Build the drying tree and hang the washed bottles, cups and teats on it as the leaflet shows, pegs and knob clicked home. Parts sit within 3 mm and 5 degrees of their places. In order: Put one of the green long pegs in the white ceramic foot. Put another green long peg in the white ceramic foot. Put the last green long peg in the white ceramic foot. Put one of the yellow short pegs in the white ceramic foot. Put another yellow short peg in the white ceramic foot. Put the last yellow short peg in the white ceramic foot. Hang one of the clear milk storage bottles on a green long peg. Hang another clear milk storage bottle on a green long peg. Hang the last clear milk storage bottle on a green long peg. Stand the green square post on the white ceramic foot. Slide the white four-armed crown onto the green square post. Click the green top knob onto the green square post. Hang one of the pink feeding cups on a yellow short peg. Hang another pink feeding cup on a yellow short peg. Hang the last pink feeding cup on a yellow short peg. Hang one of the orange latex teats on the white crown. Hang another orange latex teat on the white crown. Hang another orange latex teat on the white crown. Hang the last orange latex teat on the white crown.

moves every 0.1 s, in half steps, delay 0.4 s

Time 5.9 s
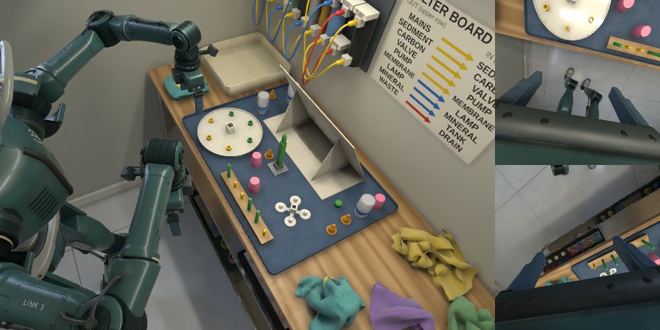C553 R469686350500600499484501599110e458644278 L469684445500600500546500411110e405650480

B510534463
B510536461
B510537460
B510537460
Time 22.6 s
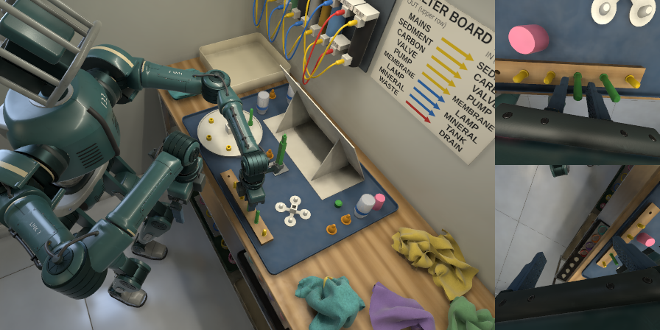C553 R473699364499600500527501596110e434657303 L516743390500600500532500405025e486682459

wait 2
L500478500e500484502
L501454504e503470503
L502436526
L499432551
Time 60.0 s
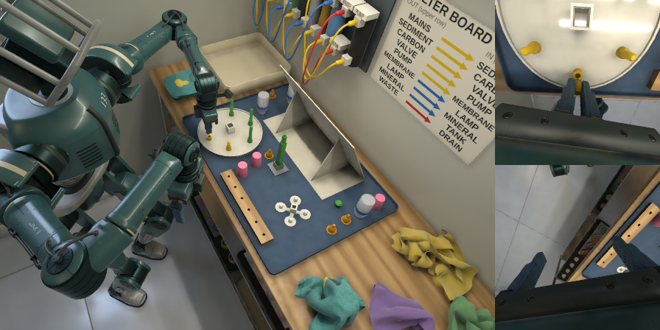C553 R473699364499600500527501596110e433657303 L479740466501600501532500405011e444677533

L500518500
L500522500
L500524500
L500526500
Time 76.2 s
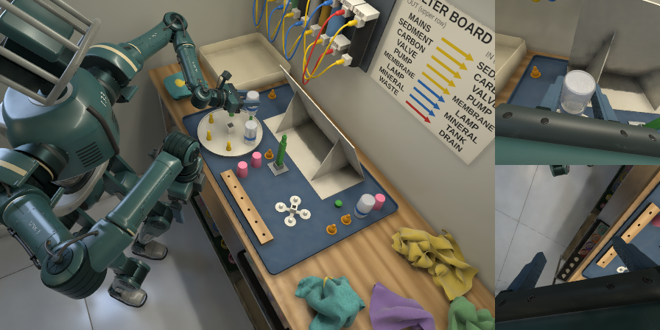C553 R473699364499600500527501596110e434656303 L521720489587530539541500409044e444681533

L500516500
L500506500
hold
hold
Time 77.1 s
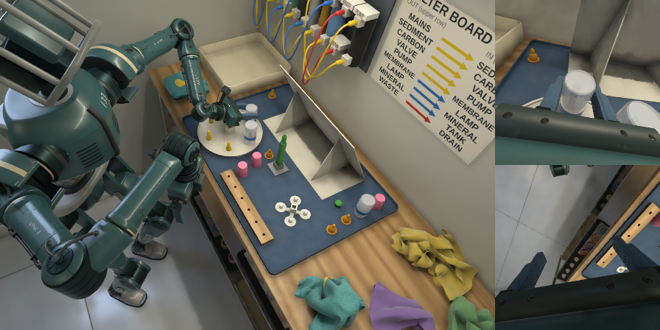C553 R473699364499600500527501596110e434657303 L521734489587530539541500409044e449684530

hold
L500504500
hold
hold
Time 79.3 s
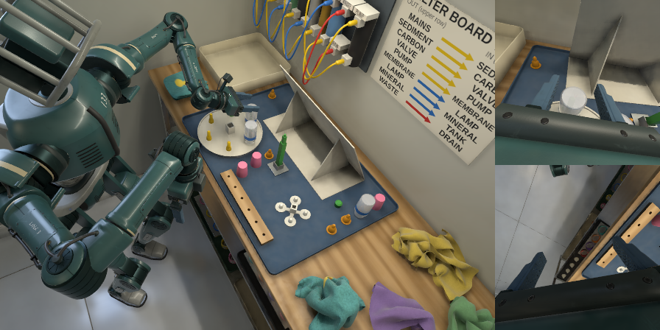C553 R473699364499600500527501596110e434657303 L520722488584539537540500408059e444680533

L474462485485504534500
L474464485485504536500
L472464486487502535500
L472464486487502534500
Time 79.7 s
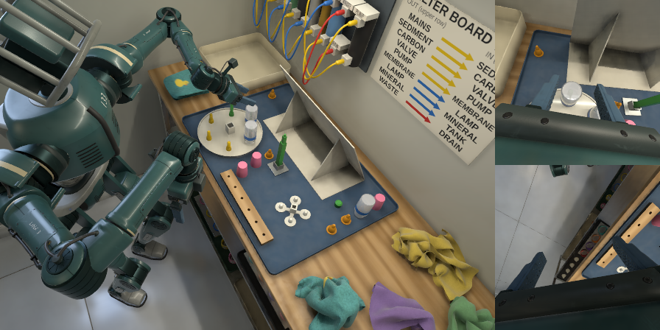C553 R473699364499600500527501596110e434657303 L515713485572562530538500407059e439676535

L474466485488504531500
L479470488491502524500
L486478493496500517500
L493488495498500509500
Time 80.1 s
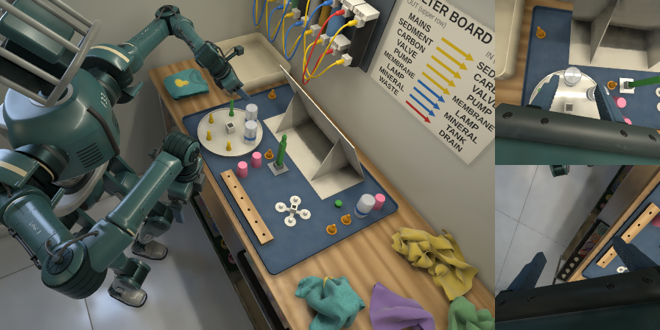C553 R473699364499600500527501596110e434657303 L509705482554582520535500406059e440674535

hold
hold
hold
B500499502
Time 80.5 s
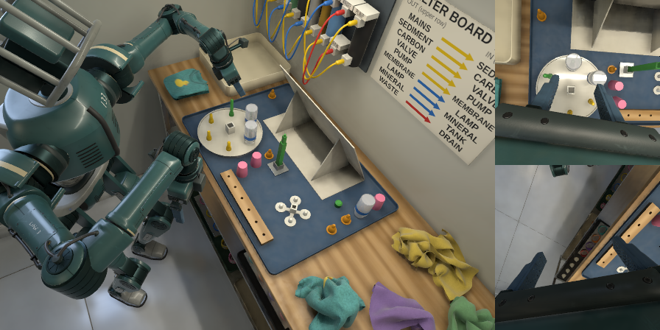C553 R473699364499600500527501596110e434657303 L505699480540590515533500406059e444672533

B501498508
B502497516
B503495524
B503493532
B504491540
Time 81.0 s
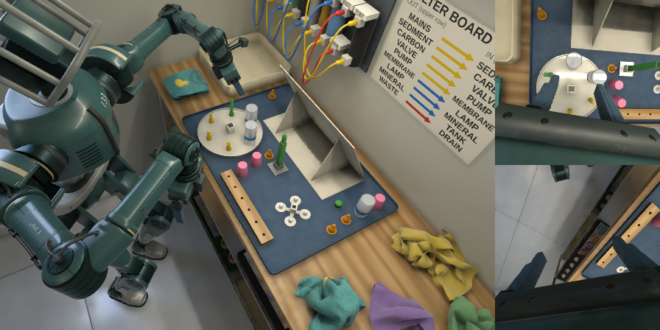C553 R474699364499600500526501596110e434657303 L505699480540590514534500406059e444672533

B505490547
B506488554
B507487560
B508486565
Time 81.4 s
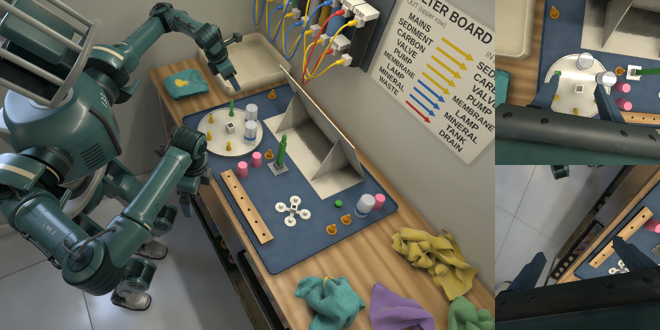C553 R478699369499600500519501598110e442657304 L499699487539590518541500409059e436672535

B509485571
B509484575
B509483578
L498500500 B509483581
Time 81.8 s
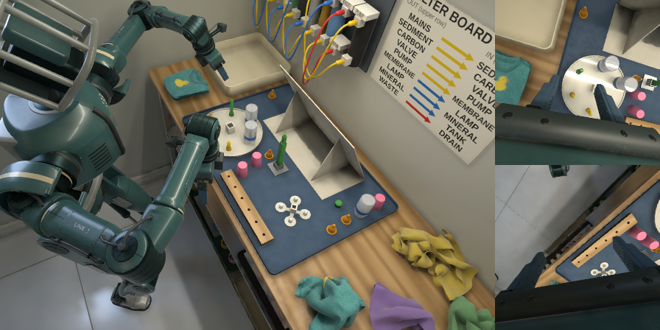C553 R485699380499600499502501600110e459657310 L486699500535590524556500417059e417672536

B510483582
B510482582
B510482582
B510483582
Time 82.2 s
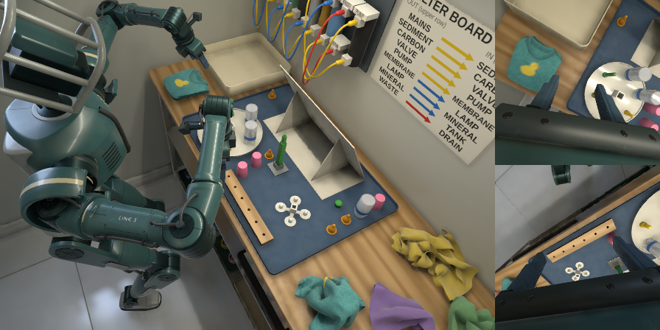C553 R492699397499600499479501598110e482657322 L466699514529590531573500432059e391672534

B509483580
B509484577
B509484573
B508485568
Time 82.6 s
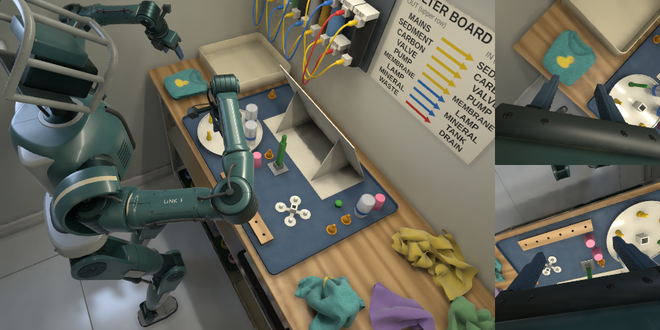C553 R495699417500600499455501589110e504657341 L440699523520590538588500452059e363672524

B507486564
B506488559
B506489552
B505490545
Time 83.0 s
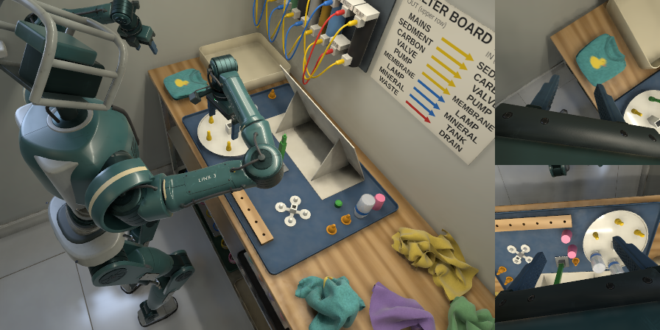C553 R493699435500600499436501577110e519657364 L415699526511590541596500474059e339672508

B504492537
B503494530
B503495522
B502497514
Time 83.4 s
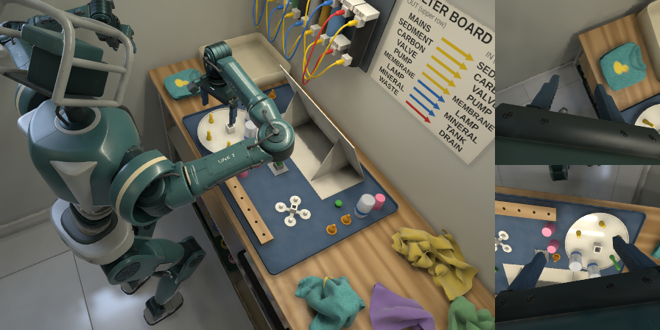C553 R488699449500600499423501564110e528657387 L395699524503590542600500492059e322672490

hold
hold
hold
hold
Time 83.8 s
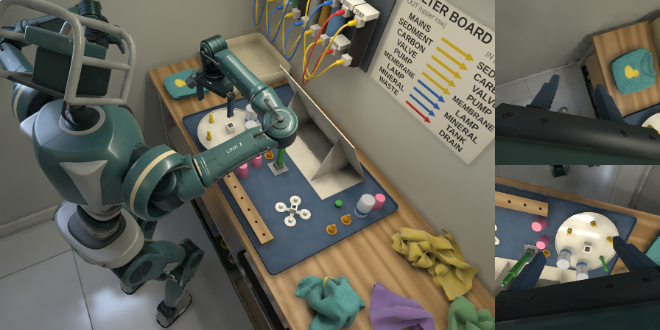C553 R486699454500600499419501558110e530657394 L388699523501590543600500499059e318672484

hold
R512492491498510500460
R527486482498520502460
R545488472497532505460
R559496461497542505500
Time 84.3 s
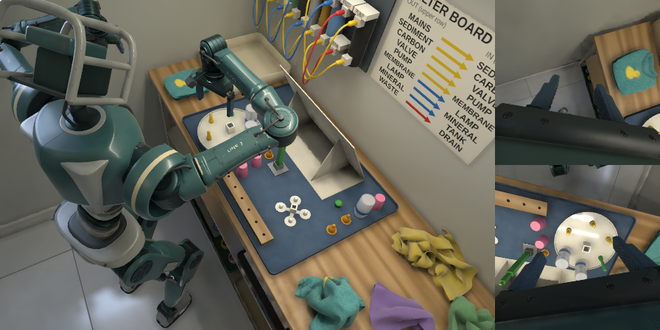C553 R486699454500600499419501558110e530657395 L388699523500590543600500499059e317672483

R566502457495548505500
R566506457495548505500
R566508457495548505500
R568508457497548505500e516510431
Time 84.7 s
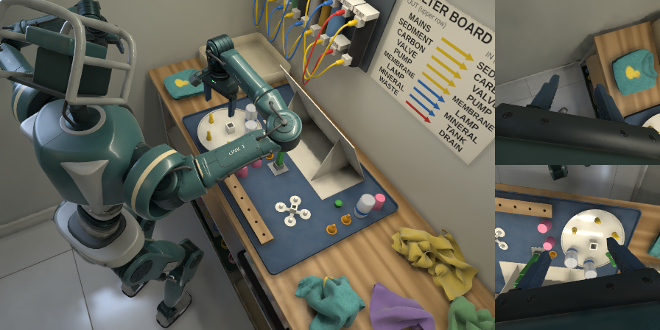C553 R493697449498600498431500572083e534657386 L388699523500590543600500499059e317672483

R568508457497548505500e512506430
R566508457497548507500
R566510457497548507500
R568510457499548506500
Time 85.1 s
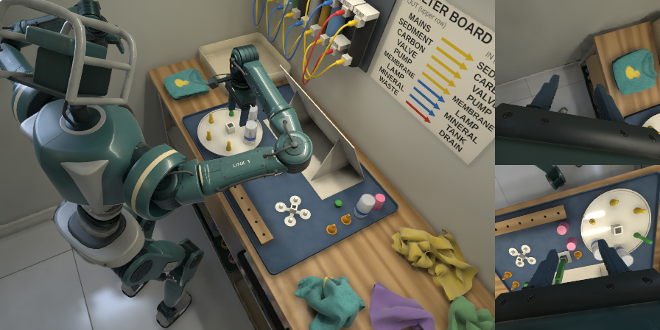C553 R505698441493600496457500590066e538660376 L388699523500590543600500499059e317672483

R567510459499548506500
R567508459499548506500
R569508459501548506500
R569508459501548506500
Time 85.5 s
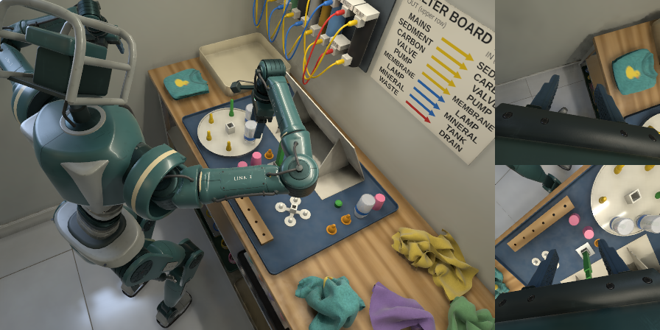C553 R520700431487599498492501600066e540662361 L388699523500590543600500499059e317672483

R569508461501548506500
R567508461503546503500
R569510461503548503500
R569510461505548505500
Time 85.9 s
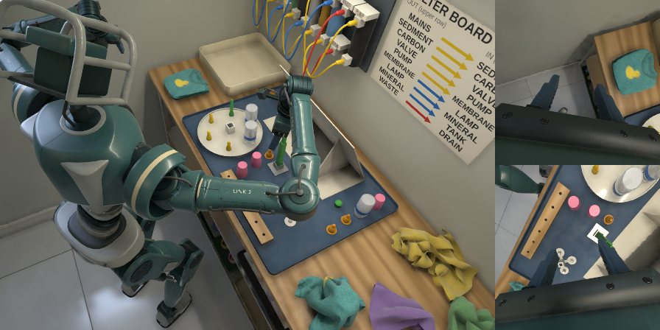C553 R534702422482598504528501596066e539667348 L388699523500590543600500499059e317672483

R569508461505548503500
R569508461505548503500
R571508460505548503500
R573508460505548503500
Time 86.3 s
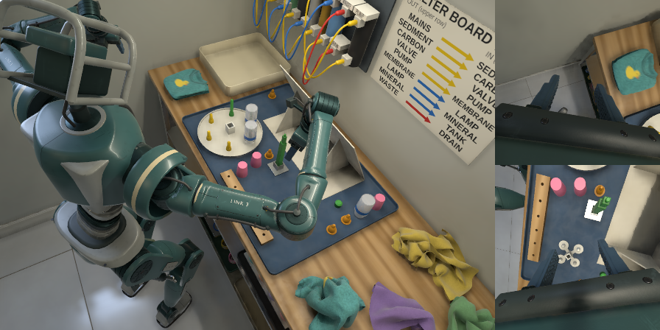C553 R549703414481597513560501580066e537670338 L388699523500590543600500499059e317672483

R572510462506548501500
R572514464506548501500
R574520466506548501500
R576526471506548501500
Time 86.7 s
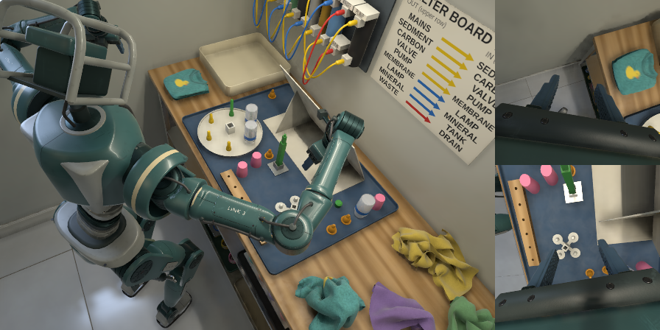C553 R564705405485596523585501553066e535672331 L388699523500590543600500499059e317672483

R575532480506548499500
R573536486508548498500
R572542491508548498500e502500508
R571546495507548496500e505500515
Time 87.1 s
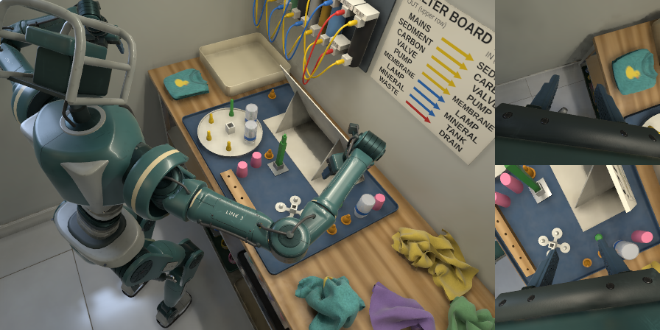C553 R580708397493595531598501519066e533673327 L388699523500590543600500499059e317672483

R566550502505546497500e506502519
R560548505505544497500e507506523
R548540506503534495500e509506523
R534530505503524495500e506504517
